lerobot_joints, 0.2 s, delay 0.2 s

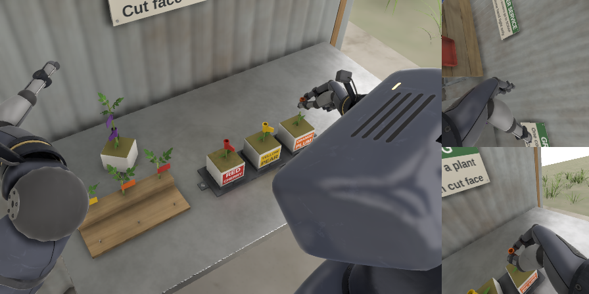R joints -7 79 -10 117 17 -41 131, 552 -415 157, 64 43 -64, 58 -81 4, 0, tips 17 36 125, 17 56 126, 6 45 62, -10 43 56, -22 42 51. L joints 56 30 -14 141 20 -106 144, 511 203 508, 83 -55 11, -55 -75 38, 96, tips 15 12 123, 21 -106 124, 4 -106 125, -13 -107 122, -28 -104 102. Torso joints 711. Camera 1 228 858, 56 -39 -73, -55 -83 2
{"right_j1.pos": -6.8, "right_j2.pos": 78.7, "right_j3.pos": -9.6, "right_j4.pos": 116.9, "right_j5.pos": 16.5, "right_j6.pos": -40.9, "right_j7.pos": 130.5, "right_grip.pos": 0, "right_thumb_x.pos": 17.2, "right_thumb_y.pos": 36.3, "right_thumb_z.pos": 124.6, "right_index_x.pos": 17.3, "right_index_y.pos": 56.1, "right_index_z.pos": 126.0, "right_middle_x.pos": 6.3, "right_middle_y.pos": 45.1, "right_middle_z.pos": 62.2, "right_ring_x.pos": -10.0, "right_ring_y.pos": 43.0, "right_ring_z.pos": 55.8, "right_little_x.pos": -21.7, "right_little_y.pos": 41.5, "right_little_z.pos": 51.1, "left_j1.pos": 56.2, "left_j2.pos": 30.0, "left_j3.pos": -14.0, "left_j4.pos": 140.9, "left_j5.pos": 19.9, "left_j6.pos": -106.1, "left_j7.pos": 144.3, "left_grip.pos": 100, "left_thumb_x.pos": 15.0, "left_thumb_y.pos": 12.0, "left_thumb_z.pos": 123.1, "left_index_x.pos": 21.1, "left_index_y.pos": -105.6, "left_index_z.pos": 124.2, "left_middle_x.pos": 4.0, "left_middle_y.pos": -106.2, "left_middle_z.pos": 125.3, "left_ring_x.pos": -12.6, "left_ring_y.pos": -106.9, "left_ring_z.pos": 121.5, "left_little_x.pos": -28.1, "left_little_y.pos": -104.4, "left_little_z.pos": 102.2, "t1.pos": 711.4}

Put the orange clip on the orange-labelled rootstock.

{"right_j1.pos": -6.2, "right_j2.pos": 77.0, "right_j3.pos": -11.0, "right_j4.pos": 115.4, "right_j5.pos": 14.9, "right_j6.pos": -40.1, "right_j7.pos": 130.1, "right_grip.pos": 0, "right_thumb_x.pos": 19.2, "right_thumb_y.pos": 51.4, "right_thumb_z.pos": 119.7, "right_index_x.pos": 19.0, "right_index_y.pos": 40.4, "right_index_z.pos": 119.9, "right_middle_x.pos": 6.3, "right_middle_y.pos": 44.3, "right_middle_z.pos": 62.7, "right_ring_x.pos": -10.1, "right_ring_y.pos": 43.3, "right_ring_z.pos": 55.6, "right_little_x.pos": -21.0, "right_little_y.pos": 40.8, "right_little_z.pos": 51.0, "left_j1.pos": 56.2, "left_j2.pos": 30.0, "left_j3.pos": -14.0, "left_j4.pos": 140.9, "left_j5.pos": 19.8, "left_j6.pos": -106.1, "left_j7.pos": 144.3, "left_grip.pos": 100, "left_thumb_x.pos": 15.0, "left_thumb_y.pos": 12.0, "left_thumb_z.pos": 123.1, "left_index_x.pos": 21.1, "left_index_y.pos": -105.6, "left_index_z.pos": 124.2, "left_middle_x.pos": 4.0, "left_middle_y.pos": -106.2, "left_middle_z.pos": 125.3, "left_ring_x.pos": -12.6, "left_ring_y.pos": -106.9, "left_ring_z.pos": 121.5, "left_little_x.pos": -28.1, "left_little_y.pos": -104.4, "left_little_z.pos": 102.2, "t1.pos": 711.3}
